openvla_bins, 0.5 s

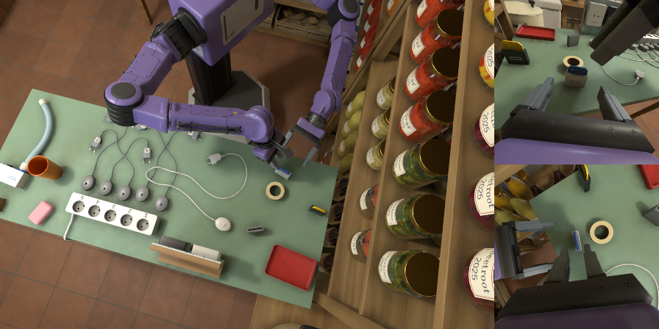R 99 -12 988, 35 48 81, -56 80 -23, 30. L 157 -31 1046, -51 84 18, -83 -54 15, 84. Base. Camera 1057, 0 -27 -96

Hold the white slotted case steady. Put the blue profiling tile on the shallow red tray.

138 141 151 128 128 128 80 109 159 138 128 128 128 228 128 128 128
